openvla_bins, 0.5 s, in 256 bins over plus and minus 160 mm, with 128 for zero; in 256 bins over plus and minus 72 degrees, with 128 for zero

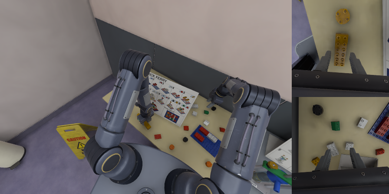R 463 48 819, -12 56 82, -32 76 -56, 46. L -1 184 833, 0 60 80, 80 -49 36, 46. Base. Camera 828, 0 -59 -81

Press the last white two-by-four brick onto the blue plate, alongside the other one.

93 131 198 129 111 113 106 128 128 128 128 128 128 106 128 128 128
